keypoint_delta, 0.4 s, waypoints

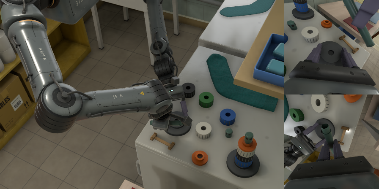R -8 1036 768, 9 93 36, -24 37 -90, 17. L 32 1106 835, 17 52 -83, -98 0 -20, 64. Base. Camera 1991, -7 75 66, 100 9 0

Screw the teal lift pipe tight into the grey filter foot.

R469498529589468497615460507 L500499500508502502491502499 B500500500
